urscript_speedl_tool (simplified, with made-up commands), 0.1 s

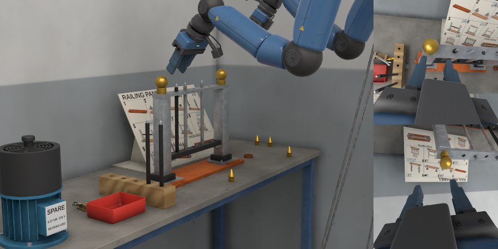R 203 40 1984, -55 81 18, -32 0 -95, 56. L -31 112 1675, -45 78 44, 69 -1 72, 36. Base. Camera 483, 0 17 99, 100 1 0

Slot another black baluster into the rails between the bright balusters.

right: speedl(in_tool([0.000, 0.006, 0.000, 0.03, -0.03, 0.01]), a=5)
right: rq_move(104)
left: speedl(in_tool([-0.104, -0.230, 0.023, 0.33, -0.09, -0.42]), a=5)
left: rq_move(157)
set_base([0.000, 0.000, 0.00])
